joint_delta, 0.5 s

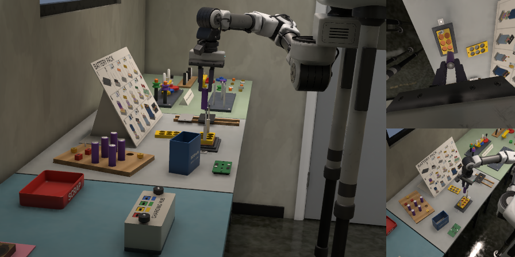R joints 80 104 -70 132 -67 95 -35, 566 -60 190, 1 1 -100, 100 0 1, 20. Torso joints 589. Base. Camera 381 1662 548, 12 -95 -28, -99 -14 4

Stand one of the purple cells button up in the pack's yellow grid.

R507494492509491497498492 B500500500
